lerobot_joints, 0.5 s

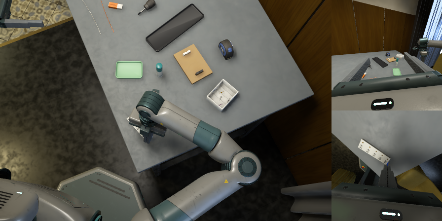R joints 81 40 -77 126 -78 101 86, 422 -163 53, -24 -1 -97, 3 -100 0, 1. L joints 43 53 -11 92 -54 66 -38, 664 322 280, 39 -92 -7, -90 -40 20, 128. Torso joints 641. Base. Camera 232 -317 1274, 25 11 -96, 39 -92 0
{"right_j1.pos": 81.4, "right_j2.pos": 39.8, "right_j3.pos": -77.3, "right_j4.pos": 125.5, "right_j5.pos": -77.7, "right_j6.pos": 101.1, "right_j7.pos": 85.8, "right_grip.pos": 0, "left_j1.pos": 42.7, "left_j2.pos": 53.3, "left_j3.pos": -11.2, "left_j4.pos": 91.7, "left_j5.pos": -54.1, "left_j6.pos": 66.0, "left_j7.pos": -38.1, "left_grip.pos": 100, "t1.pos": 641.0, "forward.pos": 0.0, "left.pos": 0.0, "turn_left.pos": 0.0}

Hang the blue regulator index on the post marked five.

{"right_j1.pos": 80.1, "right_j2.pos": 39.9, "right_j3.pos": -79.4, "right_j4.pos": 124.5, "right_j5.pos": -79.2, "right_j6.pos": 99.6, "right_j7.pos": 84.3, "right_grip.pos": 0, "left_j1.pos": 42.9, "left_j2.pos": 53.3, "left_j3.pos": -11.2, "left_j4.pos": 91.7, "left_j5.pos": -54.1, "left_j6.pos": 66.0, "left_j7.pos": -37.9, "left_grip.pos": 100, "t1.pos": 639.5, "forward.pos": 0.0, "left.pos": 0.0, "turn_left.pos": 0.0}
